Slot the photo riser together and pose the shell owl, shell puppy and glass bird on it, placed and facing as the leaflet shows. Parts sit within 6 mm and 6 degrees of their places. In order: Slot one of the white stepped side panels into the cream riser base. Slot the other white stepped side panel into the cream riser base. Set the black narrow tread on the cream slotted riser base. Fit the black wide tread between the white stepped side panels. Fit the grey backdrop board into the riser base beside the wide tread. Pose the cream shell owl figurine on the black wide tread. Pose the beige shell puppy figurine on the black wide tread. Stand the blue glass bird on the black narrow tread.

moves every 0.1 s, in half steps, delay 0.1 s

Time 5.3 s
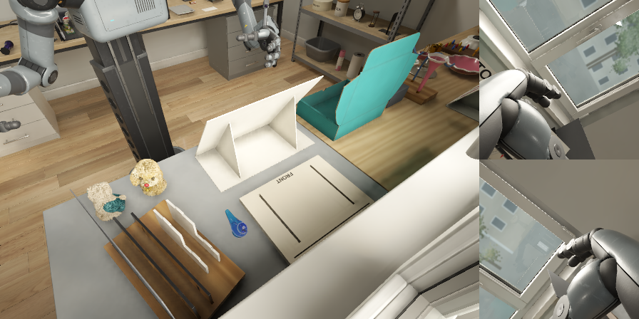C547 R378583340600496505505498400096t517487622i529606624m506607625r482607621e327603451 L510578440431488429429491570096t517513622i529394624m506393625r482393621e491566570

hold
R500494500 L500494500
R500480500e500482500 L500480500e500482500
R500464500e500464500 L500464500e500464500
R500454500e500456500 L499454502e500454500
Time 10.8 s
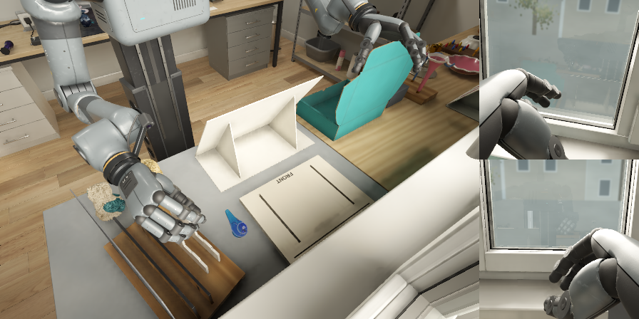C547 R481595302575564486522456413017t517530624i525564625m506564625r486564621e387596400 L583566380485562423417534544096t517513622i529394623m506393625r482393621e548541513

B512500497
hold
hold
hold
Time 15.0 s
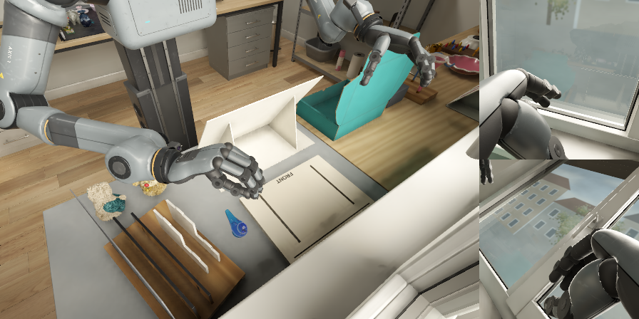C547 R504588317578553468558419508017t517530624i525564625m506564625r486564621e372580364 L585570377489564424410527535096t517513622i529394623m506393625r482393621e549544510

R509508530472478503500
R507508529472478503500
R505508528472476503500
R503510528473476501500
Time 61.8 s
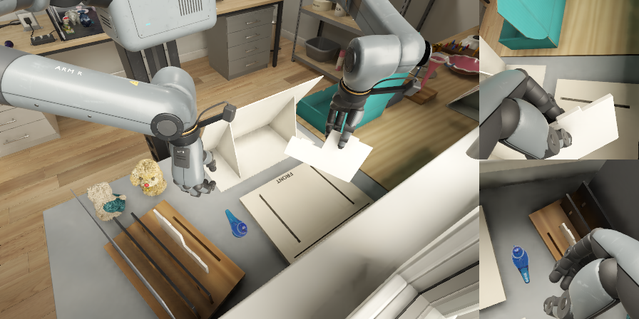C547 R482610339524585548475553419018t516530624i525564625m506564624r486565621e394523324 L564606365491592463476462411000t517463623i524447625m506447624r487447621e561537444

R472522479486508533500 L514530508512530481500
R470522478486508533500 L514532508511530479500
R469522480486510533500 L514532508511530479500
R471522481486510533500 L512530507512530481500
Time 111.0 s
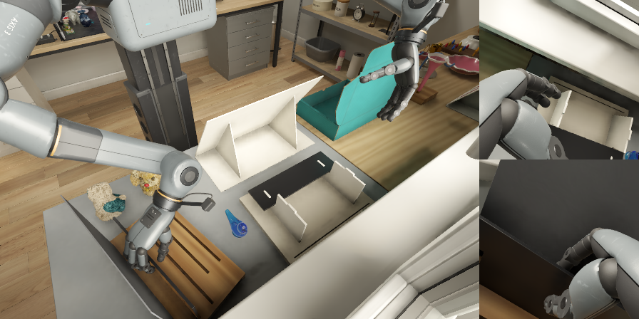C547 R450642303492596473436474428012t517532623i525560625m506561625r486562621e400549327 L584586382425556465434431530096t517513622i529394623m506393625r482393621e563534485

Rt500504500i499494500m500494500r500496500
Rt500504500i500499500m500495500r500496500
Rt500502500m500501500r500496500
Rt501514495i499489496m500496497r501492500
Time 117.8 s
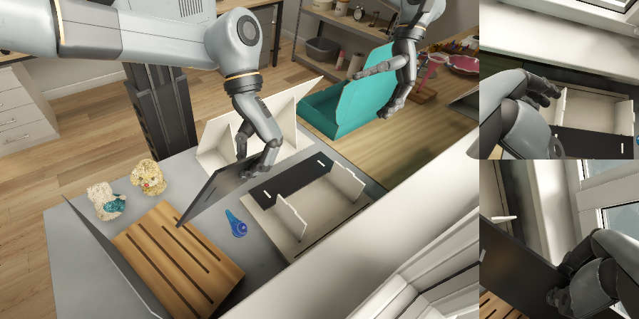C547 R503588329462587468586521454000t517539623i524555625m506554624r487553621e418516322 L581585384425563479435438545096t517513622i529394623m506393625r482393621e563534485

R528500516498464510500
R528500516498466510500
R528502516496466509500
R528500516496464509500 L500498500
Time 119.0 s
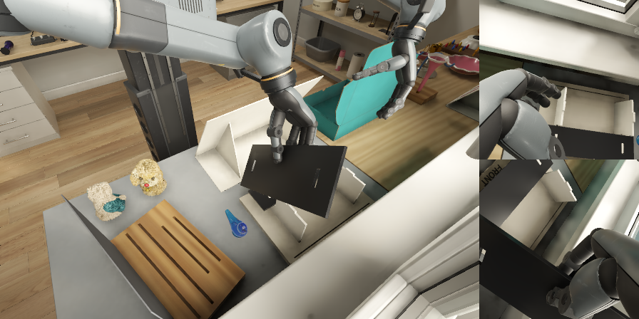C547 R521591337479574436586545525000t517539623i524555625m506554624r487553621e433514326 L581585384425563479435438545096t517513622i529394623m506393625r482393621e563534485

R522510514494466513500
R522512514494466515500
R522512514494466515500
R523514512493468516500
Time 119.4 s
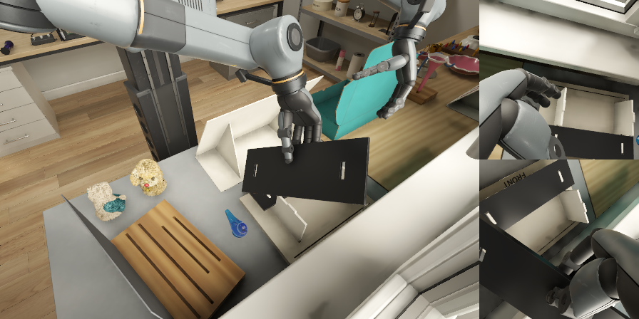C547 R527594340489570429571555543000t517539623i524555625m506554624r487553621e440514328 L581584384425563479435438545096t517513622i529394623m506393625r482393621e563534485

R523514512493468516500
R522512514494468515500
R522512514494468515500e533498519
R523512512493468516500e536496522
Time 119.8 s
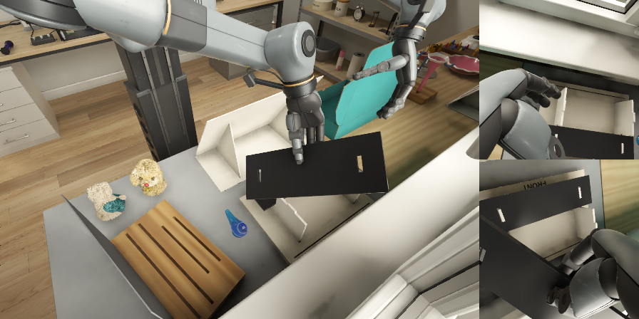C547 R533597342499565424552565556000t517539623i524555625m506554624r487553621e447514331 L581585384425563479435438545096t517513622i529394623m506393625r482393621e563534485

R521514511492468518500
R522514514494468519500
R523514512495468517500
R523514512495468517500
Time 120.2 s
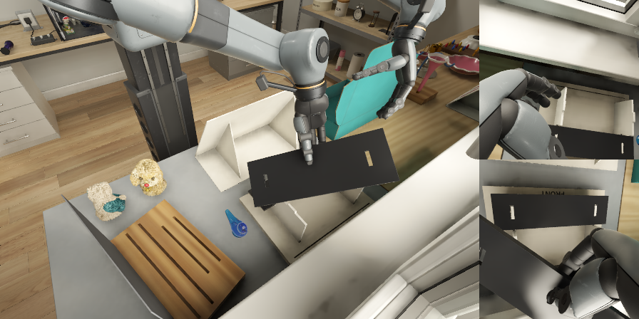C547 R539601345510562422524574562000t517539623i524555625m506554624r487553621e456515337 L581585384425563479435438545096t517513622i529394623m506393625r482393621e563533485

R521514511494468519500
R523514512494470519500
R523516512494470519500
R523518512493470521500t506536480r500493496
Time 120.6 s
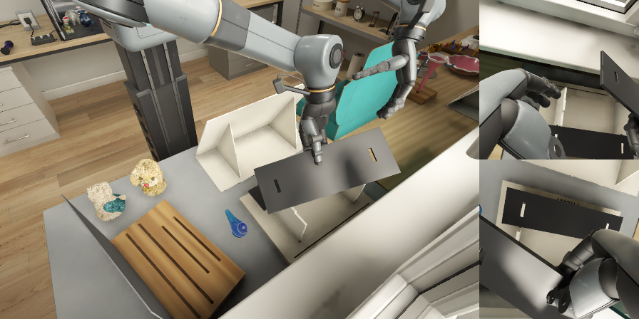C547 R544604347519561423497579562000t517539623i524555625m506554624r487553621e463518343 L581585384425563479435438545096t517513622i529394623m506393625r482393621e563533485

R523518512493470521500
R521518511494472519500
R519518511495472517500
R518520510495476517500m500491496r500495498
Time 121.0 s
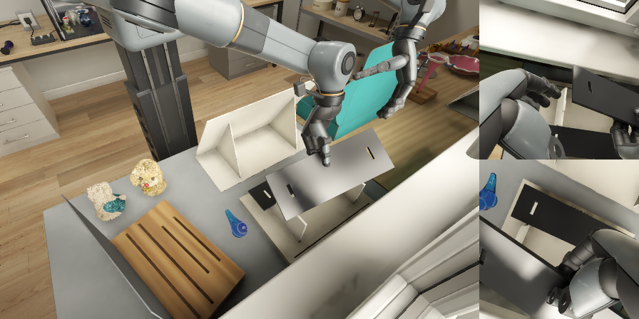C547 R550609350526561426472579555000t517538623i524555625m506554624r487552620e470523351 L581585384425563479435438545096t517513622i529394623m506393625r482393621e563533485

R516522509495480515500
R512530507495486511500
R507538503498492505500e514524528
R502536501499496502500
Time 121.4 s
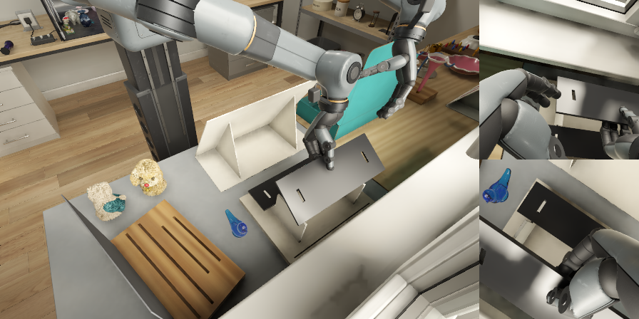C547 R552615351529562427460577550000t517538623i524555625m506554624r487552620e474528357 L581585384425563479435438545096t517513622i529394623m506393625r482393621e563533485

R500528500
R497516501
hold
hold
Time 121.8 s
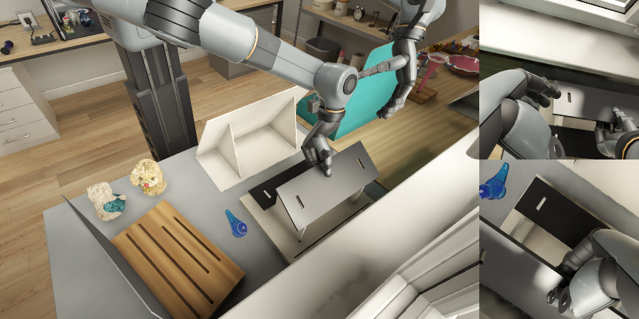C547 R553620351529562427459577549000t517538623i524555625m506554624r487552620e475532360 L581585384425563479435438545096t517513622i529394623m506393625r482393621e563533485

hold
hold
R498510504
R496522505
R497522503
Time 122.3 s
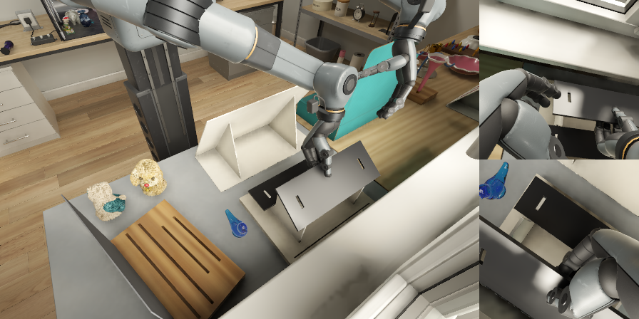C547 R552622351529562427459577549000t517538623i524555625m506554624r487552620e475534361 L581585384425563479435438545096t517513622i529394623m506393625r482393621e563533485

R499516502
R498514505
R494514508i498473485r500494497
R492514508
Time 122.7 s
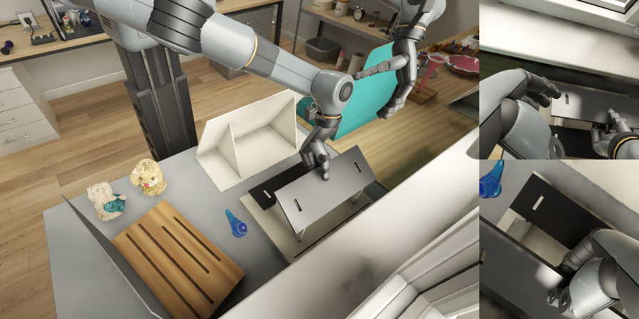C547 R552626352529562427459577549000t517538623i524555625m506554624r487552620e475536362 L581585384425563479435438545096t517513622i529394623m506393625r482393621e563533485

R494516508
R494516508
R494516508
R495518507e495522502
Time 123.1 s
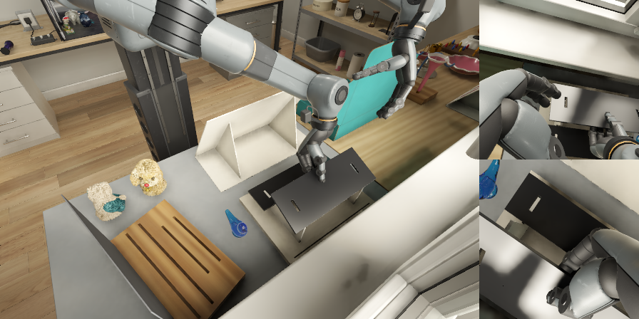C547 R551629353529562427459577549000t517539623i524555625m506554625r487553620e475538363 L581585384425563479435438545096t517513622i529394623m506393625r482393621e563533485

R495520507e493526501
R496516505504500502500
hold
hold
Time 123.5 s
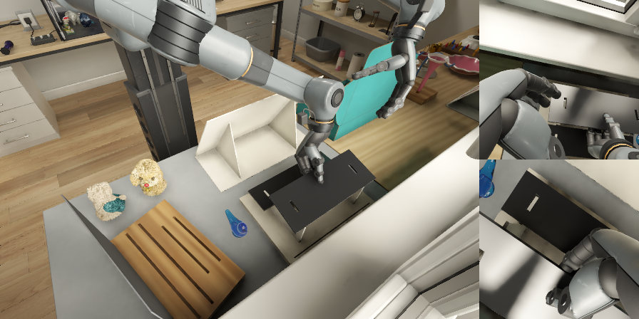C547 R551631354530560426460579548000t518537623i524555625m506553624r487552620e474541363 L581584384425563479435438545096t517513622i529394623m506393625r482393621e563533485

hold
R497514503
R494520504e496522505
R494522504e494528504
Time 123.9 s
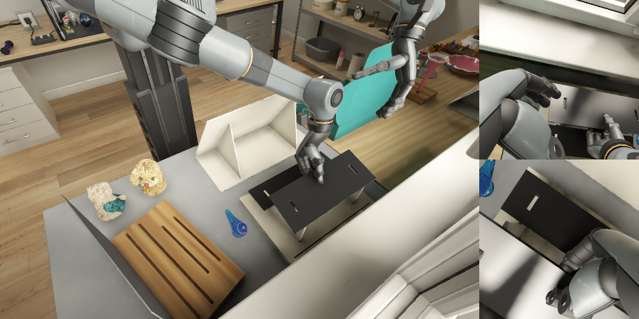C547 R551631354530560426461579547000t518537623i524555625m506553624r487552620e474541363 L581584384425563479435438545096t517513622i529394623m506393625r482393621e563533485

R495522502e494526504
R494518504e495522502
R493516506e495518502
R493516506e495518502
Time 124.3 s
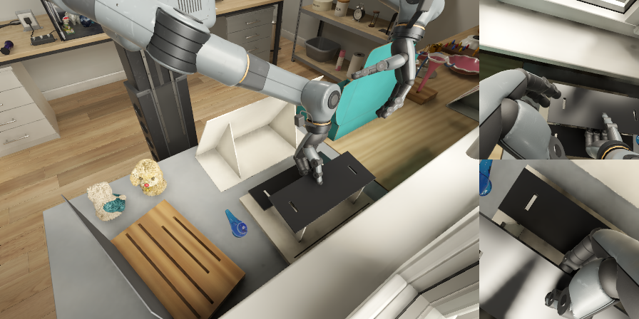C547 R550633354531558425461580546001t518536623i524554624m506552624r487551620e473545363 L581584384425563479435439545096t517513622i529394623m506393625r482393621e563533485

R492516508t504539479i498475486m500494496r500496498e496518505
R493518506e495520507
R493520506e496522509
R496520505t505541477i498476488m500491494r500497499e497522512
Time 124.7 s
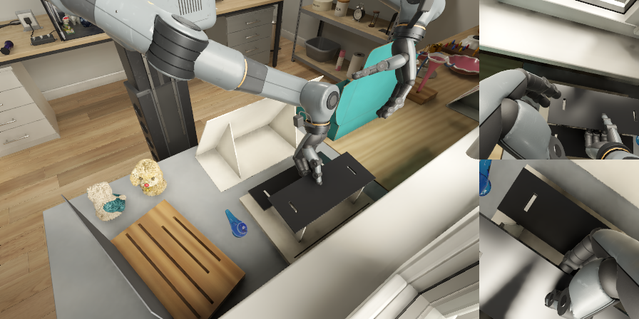C547 R550634355531558425462580546001t518535623i524554624m506552624r487551620e472548362 L581584384425563479435439545096t517513622i529394623m506393625r482393621e563533485

R496520505e497520512
hold
hold
R494510504
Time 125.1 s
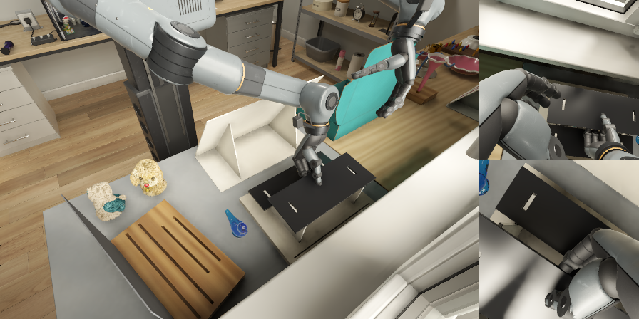C547 R550634355531558425462580546002t518535623i524554624m506551623r487551620e471550363 L581584384425563479435439545096t517513622i529394623m506393625r482393621e563533485

R494502504509502508500
R497500503
R497498501
R497500501
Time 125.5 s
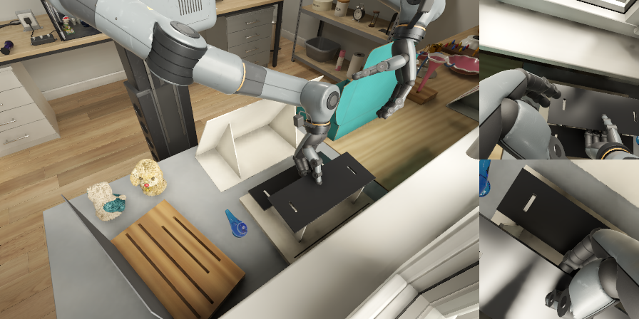C547 R550633355530559425462580547001t518535623i524554624m506552624r487551620e471549362 L581585384425563479435438545096t517513622i529394623m506393625r482393621e563533485

R497504501508500506500
Rt506540478r500496498
hold
hold
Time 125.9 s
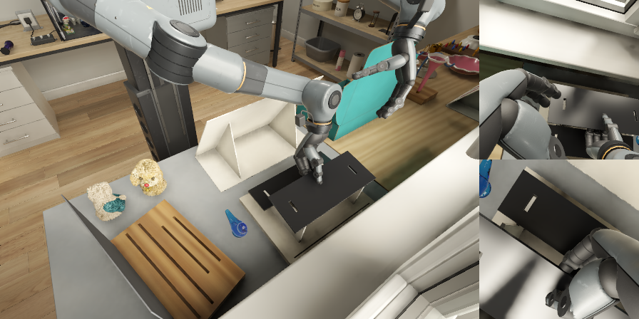C547 R550633355530560426461579548001t518536623i524554624m506552624r487551620e471549362 L581584384425563479435438545096t517513622i529394623m506393625r482393621e563533485

R497508503
R495510502
R495514502
R495516502
R496514505
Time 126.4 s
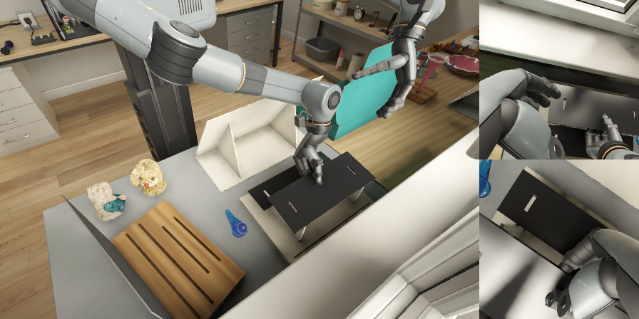C547 R550633355530559425461579547001t518535623i524554624m506552623r487551620e471550362 L581584384425563479435438545096t517513622i529394623m506393625r482393621e563533485

R495514507
R492514508
R492514508
R492516508
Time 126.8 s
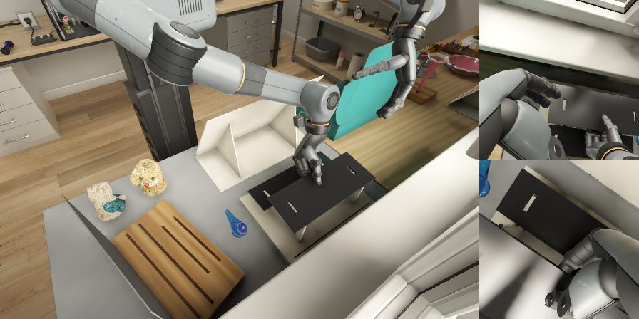C547 R550634355530559425462580547001t518535623i524554624m506551623r487551620e471550362 L581584384425563479435438545096t517513622i529394623m506393625r482393621e563533485

R493518506
R495518507
R496520505
hold
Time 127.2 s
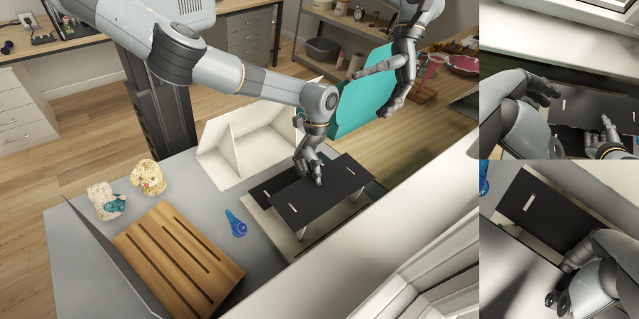C547 R550635355531558425462580546002t518534623i524554624m506551623r487550620e471551363 L581584384425563479435439545096t517513622i529394623m506393625r482393621e563533485

hold
hold
R494508504
R494500504
R497498503
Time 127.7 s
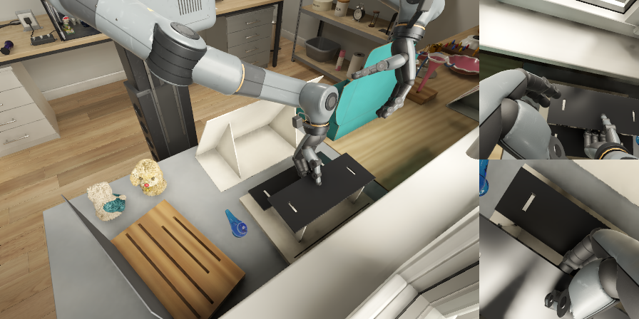C547 R550634355531558425462580546002t518534623i524554624m506551623r487550620e471550362 L581584384425563479435438545096t517513622i529394623m506393625r482393621e563533485

R497498501
R497500501
hold
hold
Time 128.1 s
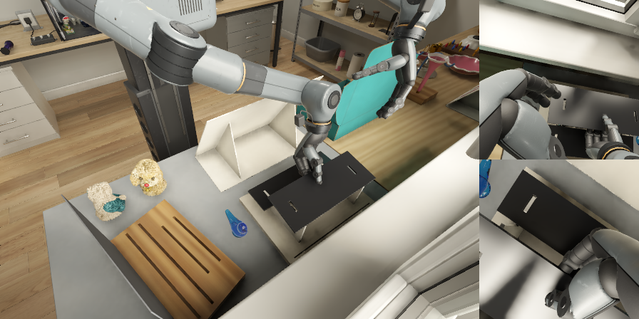C547 R550633355530560426461579547001t518535623i524554624m506551623r487551620e471550362 L581584384425563479435438545096t517513622i529394623m506393625r482393621e563533485

hold
R496508500
R496510498
R496512500
R496514500
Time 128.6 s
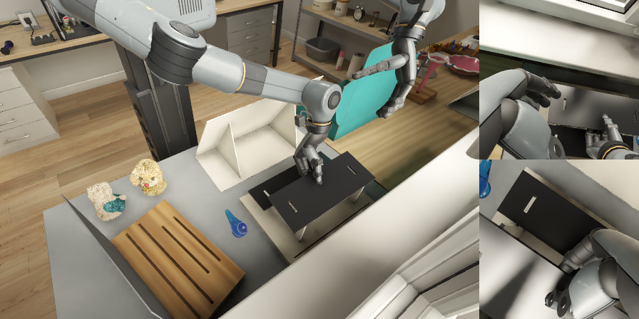C547 R550633355530560426461579548001t518535623i524554624m506551623r487551620e471550362 L581584384425563479435439545096t517513622i529394623m506393625r482393621e563533485

R497514503
R494514504
R493514506
R493514506
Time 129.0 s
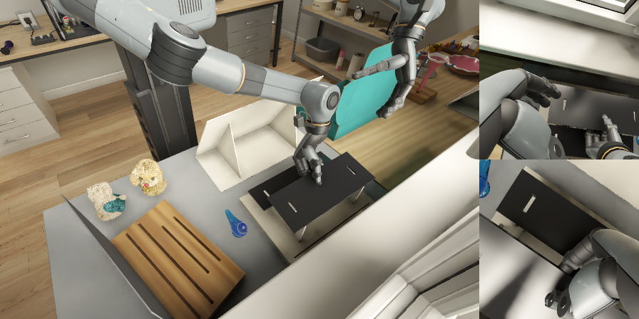C547 R550634355530559425462579547001t518535623i524554624m506551623r487551620e471550362 L581584384425563479435438545096t517513622i529394623m506393625r482393621e563533485

R493516506
R494516504
R494516504
R493514501
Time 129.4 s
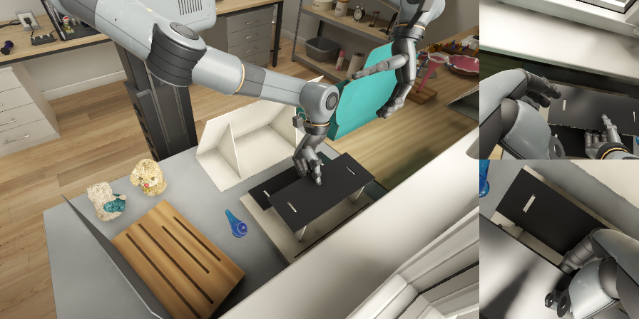C547 R550634355531558425462580546002t518534623i524554624m506551623r487550620e471550362 L581584384425563479435439545096t517513622i529394623m506393625r482393621e563533485

R494514499
R494514499
R491514500
R490516502
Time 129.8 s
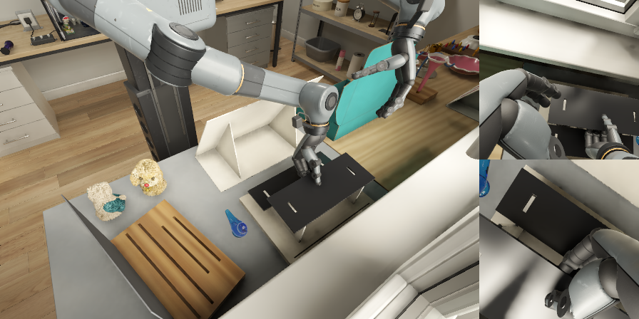C547 R550634355531558425462580546002t518534623i524554624m506551623r487550620e470550362 L581584384425563479435439545096t517513622i529394623m506393625r482393621e563533485

hold
R495516502
R495516502
hold
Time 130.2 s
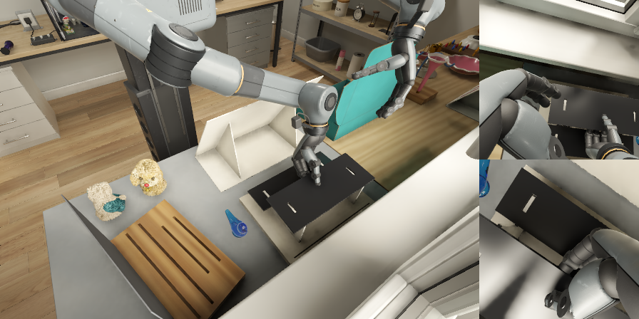C547 R549635355531558425462580546002t518534623i524554624m506551623r487550620e470551362 L581584384425563479435439545096t517513622i529394623m506393625r482393621e563533485

hold
R495508502
R495500502
R496498500
R496498498
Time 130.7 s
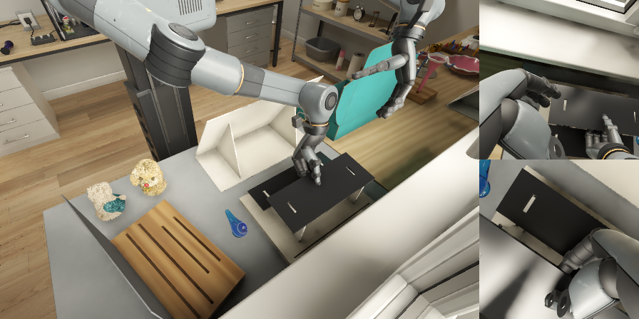C547 R549634355531558425462580546002t518534623i524554624m506551623r487550620e470550361 L581584384425563479435438545096t517513622i529394623m506393625r482393621e563533485

hold
R497504501
hold
hold
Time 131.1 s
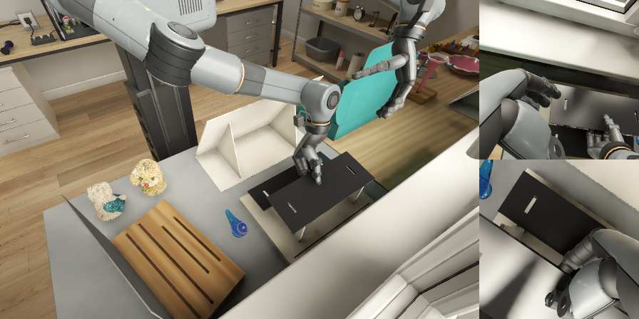C547 R550633354530560426461579548001t518535623i524554624m506551623r487551620e470550361 L581584384425563479435438545096t517513622i529394623m506393625r482393621e563533485

R496508500
R494510499505498502500
R494512499
R496514500
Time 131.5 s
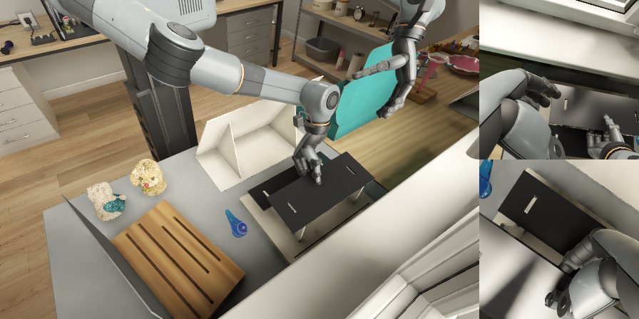C547 R549633354531560426461579547001t518535623i524554624m506551623r487551620e470550360 L581584384425563479435438545096t517513622i529394623m506393625r482393621e563533485

R495514502
R494514504
R493514506
R493514506
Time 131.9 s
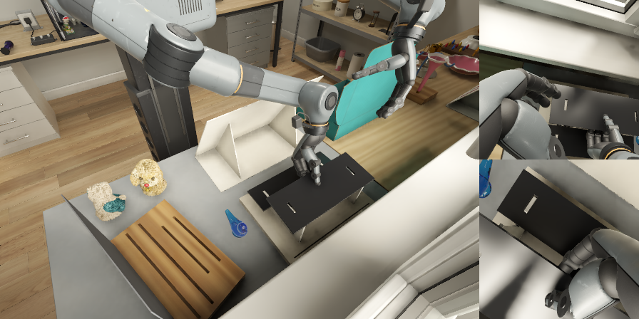C547 R549634354531559425462580547002t518534623i524554624m506551623r487551620e470550360 L581584384425563479435438545096t517513622i529394623m506393625r482393621e563533485

R493516506
R496516505
R494516504
R493514501509500508500
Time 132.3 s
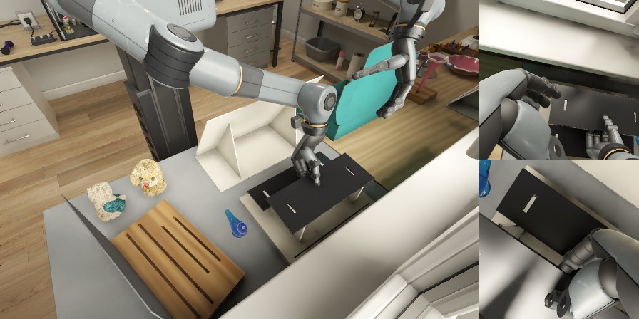C547 R549634355532558425462580546002t518534623i524554624m506551623r487551620e470551361 L581584384425563479435439545096t517513622i529394623m506393625r482393621e563533485

hold
R494512499
R493514501
R494514504
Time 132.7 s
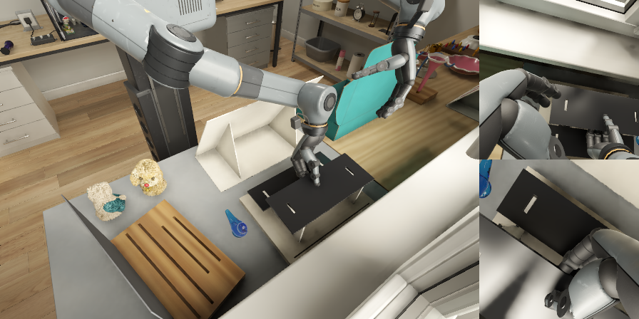C547 R549634354531558425462580546002t518534623i524554624m506551623r487550620e469551361 L581584384425563479435439545096t517513622i529394623m506393625r482393621e563533485

R494516504
R495516502
R495516502
R495516502
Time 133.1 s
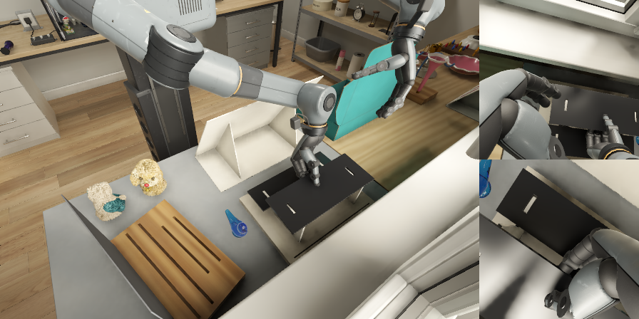C547 R549635354531558425462580546002t518534623i524554624m506551623r487550620e469551361 L581584384425563479435439545096t517513622i529394623m506393625r482393621e563533485

hold
R495516502
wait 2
R495508502
R495500502
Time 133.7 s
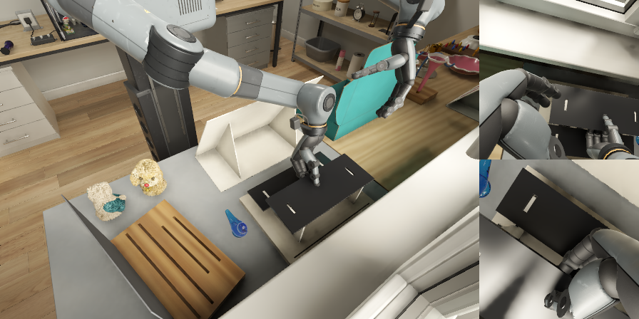C547 R549635354532558425462580546002t518534623i524554624m506551623r487550620e469551361 L581584384425563479435439545096t517513622i529394623m506393625r482393621e563533485

R497498501
R498498499
R498500499
hold
